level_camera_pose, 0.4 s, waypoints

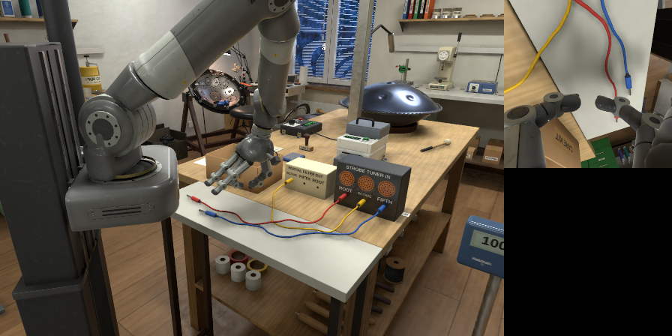R -20 446 982, -25 97 4, -82 -19 -55, 20, tips 0 -22 158, 30 125 157, 0 21 160, -30 117 164. Base. Camera 522, 0 36 93, 100 0 0
R495612495475597504418481445020t500500500i500500500m500500500r500500500 B500500500

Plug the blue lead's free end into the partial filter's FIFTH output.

R488612491484599501427489433020m500499500r500508494
